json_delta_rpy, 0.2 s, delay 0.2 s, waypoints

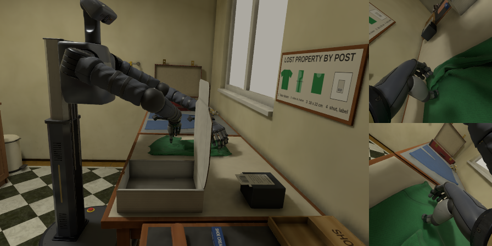R 428 150 33, -1 24 -97, -3 97 24, 52, tips 15 14 125, 21 80 125, 4 80 125, -12 81 122, -27 83 109. L 681 27 38, 27 -14 -95, -33 91 -23, 46, tips 15 -17 125, 21 -78 125, 4 -77 125, -12 -78 122, -27 -80 110. Base. Camera 495 -1186 442, 0 97 -23, 100 1 5

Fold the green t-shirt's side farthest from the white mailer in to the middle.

{"right": {"position": {"x": 0.3, "y": -0.1, "z": 0.0}, "thumb": {"thumb_x": -0.6, "thumb_y": -0.3, "thumb_z": 0.0}, "index": {"index_x": 0.1, "index_y": 0.1, "index_z": 0.0}, "middle": {"middle_x": 0.0, "middle_y": 0.2, "middle_z": -0.1}, "ring": {"ring_x": 0.0, "ring_y": -0.8, "ring_z": -0.8}, "little": {"little_x": -0.1, "little_y": 0.0, "little_z": -0.2}}, "left": {"position": {"x": 0.9, "y": 13.1, "z": 25.4}, "rotation": {"roll": 3.9, "pitch": 3.2, "yaw": -1.8}, "grip": 0.49, "thumb": {"thumb_x": 0.1, "thumb_y": 0.7, "thumb_z": 0.0}, "index": {"index_x": 0.0, "index_y": -0.5, "index_z": 0.0}, "middle": {"middle_x": 0.0, "middle_y": -0.4, "middle_z": 0.0}, "ring": {"ring_x": 0.0, "ring_y": -0.3, "ring_z": 0.0}, "little": {"little_x": 0.1, "little_y": -0.4, "little_z": 0.0}}, "base": {"forward": -0.1, "left": 0.0, "turn_left": 0.0}}
